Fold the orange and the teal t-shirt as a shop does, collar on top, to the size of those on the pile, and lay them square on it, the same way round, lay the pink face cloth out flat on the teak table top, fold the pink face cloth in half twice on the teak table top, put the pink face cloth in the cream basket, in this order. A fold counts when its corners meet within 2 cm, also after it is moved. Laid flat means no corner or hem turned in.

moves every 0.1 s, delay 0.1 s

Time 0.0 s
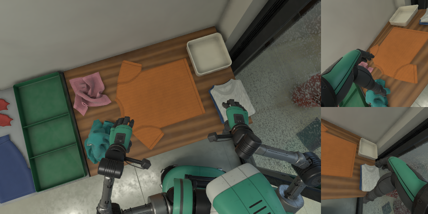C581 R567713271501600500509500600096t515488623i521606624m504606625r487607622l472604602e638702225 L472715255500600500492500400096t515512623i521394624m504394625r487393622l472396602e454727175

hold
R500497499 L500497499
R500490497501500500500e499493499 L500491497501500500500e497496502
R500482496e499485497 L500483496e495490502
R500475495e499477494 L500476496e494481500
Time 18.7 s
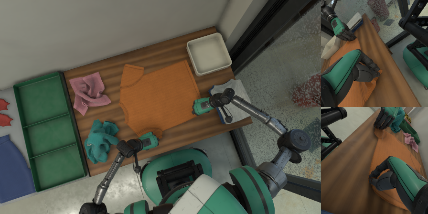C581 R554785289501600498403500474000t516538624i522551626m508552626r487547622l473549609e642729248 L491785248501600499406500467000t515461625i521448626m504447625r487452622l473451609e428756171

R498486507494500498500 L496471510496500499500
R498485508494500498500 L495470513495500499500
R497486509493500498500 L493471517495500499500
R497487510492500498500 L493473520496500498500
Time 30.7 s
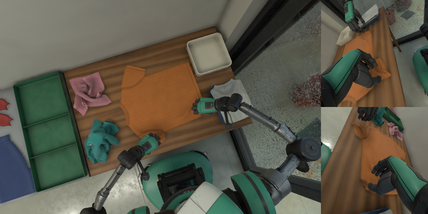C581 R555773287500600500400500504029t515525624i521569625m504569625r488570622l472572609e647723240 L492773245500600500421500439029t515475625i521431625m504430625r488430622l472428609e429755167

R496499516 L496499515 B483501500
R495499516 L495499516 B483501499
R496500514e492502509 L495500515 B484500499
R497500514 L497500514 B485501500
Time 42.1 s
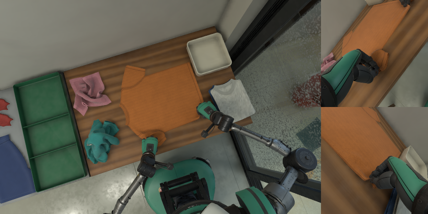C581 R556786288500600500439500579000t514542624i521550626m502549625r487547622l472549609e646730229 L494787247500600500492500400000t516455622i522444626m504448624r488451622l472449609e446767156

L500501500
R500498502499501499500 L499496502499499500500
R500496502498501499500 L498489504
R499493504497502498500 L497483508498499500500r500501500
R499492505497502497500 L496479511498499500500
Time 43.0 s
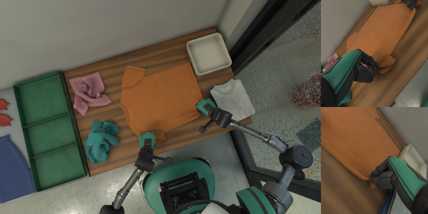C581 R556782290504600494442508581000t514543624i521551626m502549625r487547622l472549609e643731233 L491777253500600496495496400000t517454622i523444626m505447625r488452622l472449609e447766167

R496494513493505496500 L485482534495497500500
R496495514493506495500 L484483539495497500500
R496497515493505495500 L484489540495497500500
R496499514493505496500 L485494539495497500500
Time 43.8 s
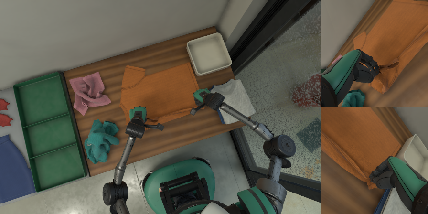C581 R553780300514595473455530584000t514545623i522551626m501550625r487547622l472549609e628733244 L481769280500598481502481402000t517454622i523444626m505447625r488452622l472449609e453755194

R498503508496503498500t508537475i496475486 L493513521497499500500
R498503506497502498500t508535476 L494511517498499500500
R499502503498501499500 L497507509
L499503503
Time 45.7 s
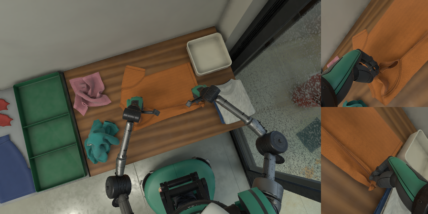C581 R552781304516593466461538584000t512552621i521545624m501555628r487547622l472549609e620733247 L477775291501597475504475403000t517454622i523444626m505447625r488452622l472449609e457750202

R499502509498502499500 L494510520
R500502508498502499500 L494511519499500500500
R499502508 L494511518
R499502507499501500500 L495511515
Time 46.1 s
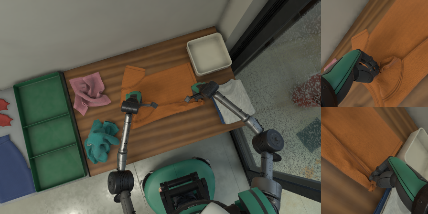C581 R552782307516591462464541584000t512552621i521545624m501555628r487547622l472549609e617733249 L474779299502596472504472404000t517454622i523444626m505447625r488452622l472449609e460746207

R499503506500501500500 L496510512
R500502505500501500500 L497508509
R500501503 L498505505
hold
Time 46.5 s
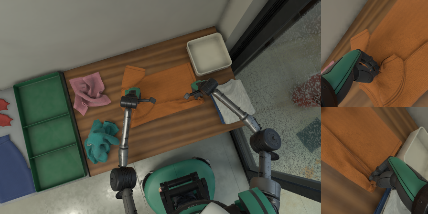C581 R551783310516591461465542584000t512552621i521545624m501555628r487547622l472549609e614733250 L473784304502596472504472404000t517454622i523444626m505447625r488452622l472449609e463742211

hold
hold
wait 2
R500500501t508531479i496480488m504482490r500501500l500501500 L500500502t504467479i497524488m500511494r500499500
R499500502t506517490i498492495m503490493r500506501l499506501 L500499503t502480489i497515493m499504497r499494501l500495500
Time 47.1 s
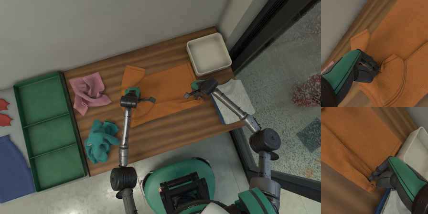C581 R551783310516591461465542584000t512552621i521545624m501555628r487547622l472549609e614733250 L473784304502596472504472404000t517454622i523444626m505447625r488452622l472449609e463742211

R499499503t503492501i500509501m502503497r500511500l499512501 L500499504t499503499i498500498m499493499r499486501l499487501
R499499503t502477504i501519502m502510498r500514500l501517500 L500499504t498519503i500490500m499488500r500483501l500485500
R499499503t503472505i501517502m502510498l501514500 L500500503t498523504i501490500m500488501r501489499l501490499
R499500503t505470505i500517503m502507498r500509500l501507499 L499500503t499518504l501494499
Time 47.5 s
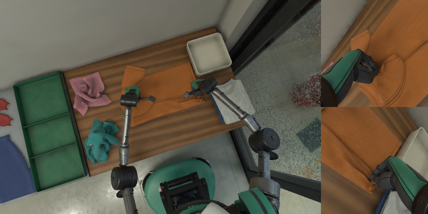C581 R551783311516591461465542584000t511550619i521548622m503561627r487557622l471560610e613733250 L473784306502596472504472404000t516457621i520442624m504441624r487439622l471438610e464741212

R499500503t502488501m501502499l500502499 L499500503t500506502i500497501m500498501r500499499
R499499503t500499500m500499500 L500499503
R499499502t499504500i500502500 Lt500498500i500501500
hold
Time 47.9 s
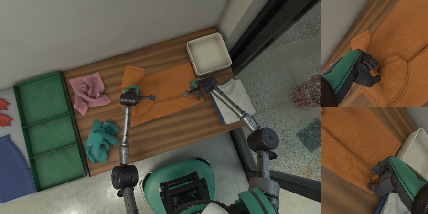C581 R551783313516591461465542584026t515525624i521564625m504566625r487566622l472567609e612733251 L472784307502596472504472404024t515473625i521434626m504434626r488435621l472432609e465740213

Rt500502500 L500500500
Ri501501500
hold
R500500501 L499499501
R499500504502500501500 L498499503502500501500
R498499507504500502500i499500500 L498499505503500501500
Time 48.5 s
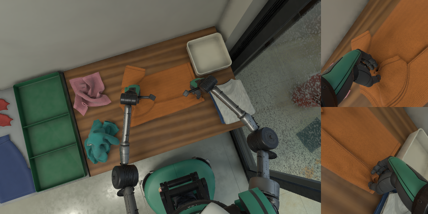C581 R551783313516591461465542584023t515528624i522566625m504565625r487566622l472567609e611733251 L472784307502596472504472404022t515472625i521435625m504434626r488434621l472432609e465739213

R499499508506500502500 L497500507504500500500
R498498509507500503500 L496499508504500500500
R498499510508500503500 L496498509505500500500
R498498510508499504500 L496497509506499500500
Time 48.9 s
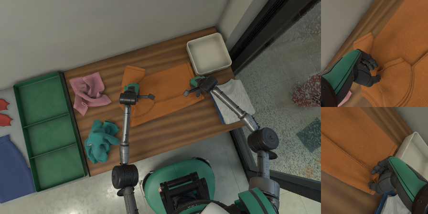C581 R550783317513594468464535586022t515528624i521565625m504565625r487566622l472567609e612733250 L471784310501597477504477403022t515472625i521435625m504434626r488434621l472432609e465739214

R498496508509498504500 L496496509507499500500
R497491507511496505500e514498496 L497492508507498501500
R496484505512493506500 L498486507508498501500
R497478504511492506500 L498481506508498501500
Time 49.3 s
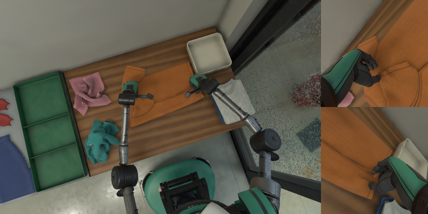C581 R548782321509598480460522589022t515528624i521565625m504565625r487566622l472567609e615734249 L470783314501599485505485401022t515472625i521435625m504434626r488434621l472432609e465739213

R497475502510492506500 L497478505508498500500
R496475502509493505500 L498477505507498500500
R497477502507494504500 L499480504506498500500
R498484501505496503500 L500485502504499501500
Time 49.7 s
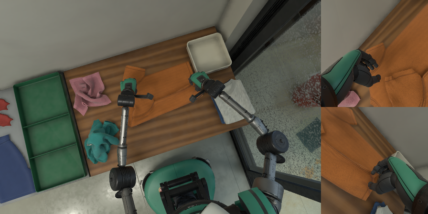C581 R547772322502600496449505586022t515528624i521565625m504565625r487566622l472567609e622732247 L469774317501600496508496400022t515472625i521435625m504434626r488434621l472432609e462741211

R500491500 L499493501
R499498499
L500500500
hold
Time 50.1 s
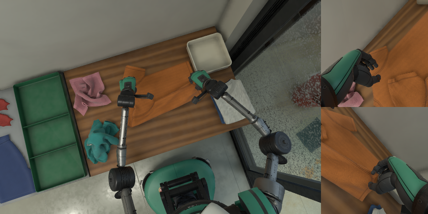C581 R546768323500600500446500584022t515528624i521565625m504565625r487566622l472567609e623731247 L468771318500600500509500400022t515472625i521435625m504434626r488434621l472432609e462741211

hold
hold
hold
R503499493500501500500
R506498485
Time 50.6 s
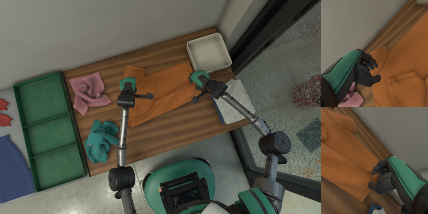C581 R546768323500600500446500584022t515528624i521565625m504565625r487566622l472567609e623731247 L468771318500600500509500400022t515472625i521435625m504434626r488434621l472432609e462741211

R510498477500502500500
R511498473500503500500
R513499470500503500500
R513499467500503500500
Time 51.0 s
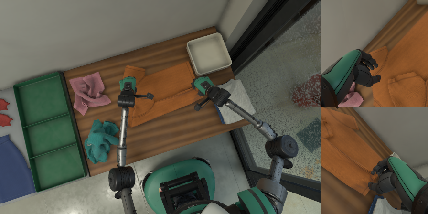C581 R550768313500600500449499586022t515528624i521565625m504565625r487566622l472567609e630731243 L469771318500600500509500400022t515472625i521435625m504434626r488434621l472432609e462741211

R514501465500503500500e526492483
R514504463499503500500e525490483
R513507465499502500500
R512510467499502500500
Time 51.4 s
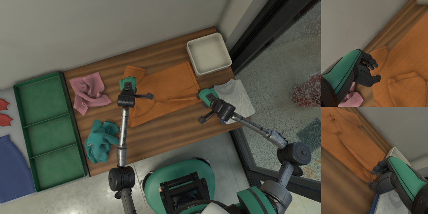C581 R555769299499600500453499588022t515528624i521565625m504565625r487566622l472567609e640728236 L469771318500600500509500400022t515472625i521435625m504434626r488434621l472432609e462741211

R510512473
R508514478
R506514484
R504513488
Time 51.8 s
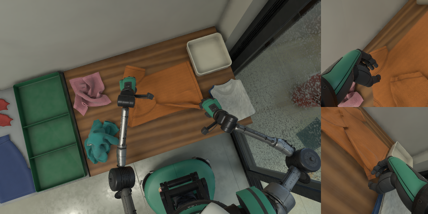C581 R559774289499600500454500589022t515528624i521565625m504565625r487566622l472567609e647726230 L468771318500600500509500400022t515472625i521435625m504434626r488434621l472432609e462741211

R502508494
hold
hold
hold
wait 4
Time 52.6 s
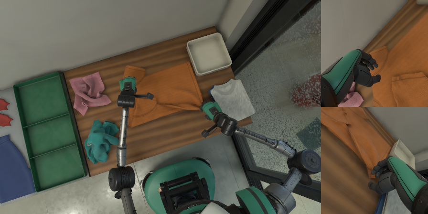C581 R560777287499600500454500589022t515528624i521565625m504565625r487566622l472567609e649726228 L468771318500600500509500400022t515472625i521435625m504434626r488434621l472432609e462741211

R498498505499500499500
R496496511497500498500
R493496517495500497500
R492497520494500497500
R491498523493500496500
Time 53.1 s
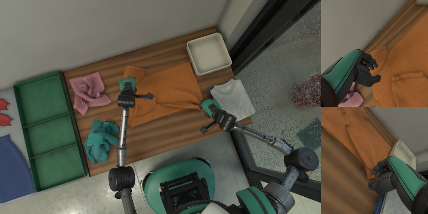C581 R559776290502600496454504589022t515528624i521565625m504565625r487566622l472567609e645728231 L469771318500600500509500400022t515472625i521435625m504434626r488434621l472432609e462741211

R492498525493500496500
R491501525492500496500
R492505524492500496500
R492509522492500495500
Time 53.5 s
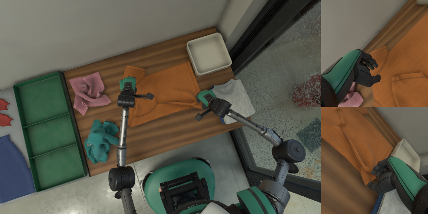C581 R555775300507599486454516587022t515528624i521565625m504565625r487566622l472567609e635731239 L469771318500600500509500400022t515472625i521435625m504434626r488434621l472432609e462741211

R493511521493500495500
R494510517494500496500
R496509513495500498500
R498506507
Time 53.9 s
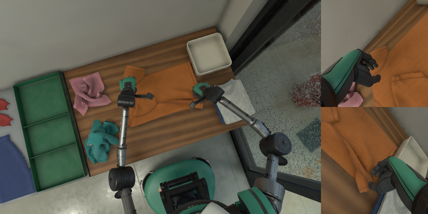C581 R553779308513596475456528585022t515528624i521565625m504565625r487566622l472567609e623733246 L468771318500600500509500400022t515472625i521435625m504434626r488434621l472432609e462741211

hold
hold
R500499499
hold
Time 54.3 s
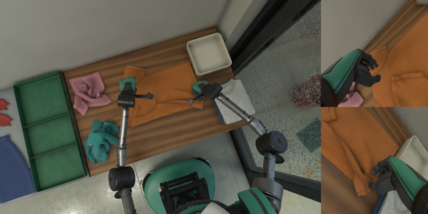C581 R552781310514595473456531584022t515528624i521565625m504565625r487566622l472567609e621734247 L469771318500600500509500400022t515472625i521435625m504434626r488434621l472432609e462741211

R501497499502502500500
R502492497505504501500
R504487494508507503500e519494493
R506484491511510504500
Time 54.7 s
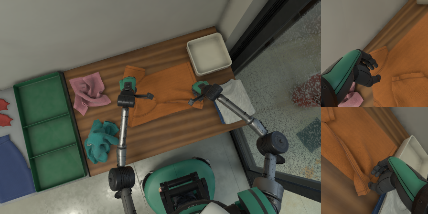C581 R552780309513596475458528586022t515528624i521565625m504565625r487566622l472567609e622733246 L468771318500600500509500400022t515472625i521435625m504434626r488434621l472432609e462741211

R507486489512512504500
R507491488512514504500
R506496488510516504500
R505498487508517503500
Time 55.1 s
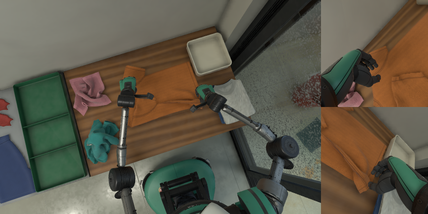C581 R554775306504599489471511595022t515528624i521565625m504565625r487566622l472567609e632732242 L469771318500600500509500400022t515472625i521435625m504434626r488434621l472432609e462741211

R504499488506515501500
R504500490505513500500
R503500493504509500500
hold
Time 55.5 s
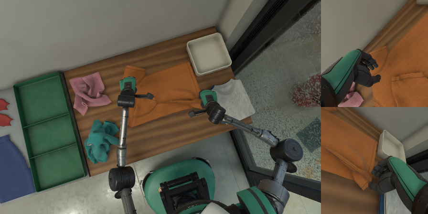C581 R556774302500600499492501600022t515528624i521565625m504565625r487566622l472567609e635733239 L468771318500600500509500400022t515472625i521435625m504434626r488434621l472432609e462741211

hold
hold
hold
Rt500496501i500506502m500497498r500499500
Rt500484502i499519503m501485486r501488493l502495499
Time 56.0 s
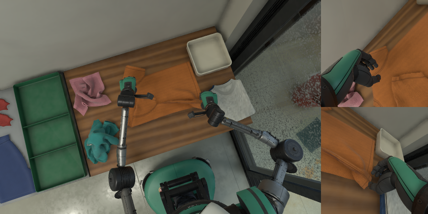C581 R556774301500600500495500600023t515528624i521566625m504565625r487566622l472567609e635733238 L468771318500600500509500400022t515472625i521435625m504434626r488434621l472432609e462741211

Rt500470501i496531500m502477467r502477476l506479488
Rt500466498i495532497m502482460r502476456l508471468
Rt500475497i496521496m501493469r502487457l504479458
Rr501497474l501493469
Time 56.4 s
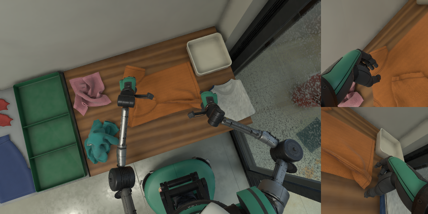C581 R556774301500600500495500600061t515495625i516600625m506542587r490539586l479540586e635733238 L468771318500600500509500400022t515472625i521435625m504434626r488434621l472432609e462741211

Rm500500494r500503490l500500485
Rm500501496r500501496l500501493
Rt500502501i499498501r500501497
R500500500500501500500t500508501i499492501m500501498l500501497
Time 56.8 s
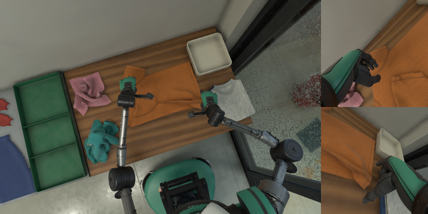C581 R556774301500600500495500600071t515488623i515605624m506543576r490540568l479538561e635733238 L468771318500600500509500400022t515472625i521435625m504434626r488434621l472432609e462741211

R500500500500502500500t500512501i500489501
R500500500500503500500t500513501i500487501
R500500500500504500500i500487500
R500501500500504500500i500487500
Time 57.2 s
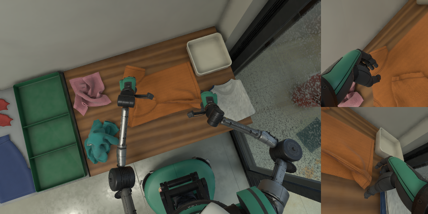C581 R556774301500600500498500600051t515502627i515591625m506543575r490541567l479539560e635733239 L468771318500600500509500400022t515472625i521435625m504434626r488434621l472432609e462741211

R500502500500504500500t500503498i500489500
R500503500500505500500t500508499i500495500
R500503500500505500500t500510500i500497500
R500503500500505500500t500503500i500494500r500500499
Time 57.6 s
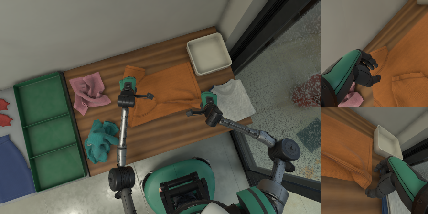C581 R556775301500600500505500600038t515509624i515579625m506543575r490541567l479539560e634734239 L469771318500600500509500400022t515472625i521435625m504434626r488434621l472432609e462741211

R500504500500505500500t501516499i502480497m500500497r500500497l500500498
R500505500500505500500t500502500i500501500m500501500r500499500l501500500
R500506500500504500500t500501500m500500501r500500501
R500507500i499511501l500500501
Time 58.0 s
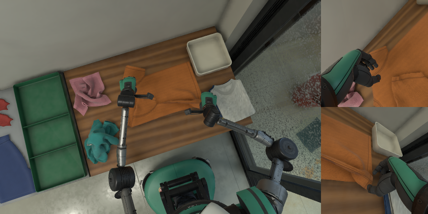C581 R556777301500600500511500599025t515518624i516571625m506544573r490540565l479539559e632736240 L468771318500600500509500400022t515472625i521435625m504434626r488434621l472432609e462741211

R500509500
R500511500
R500512499
R500511499
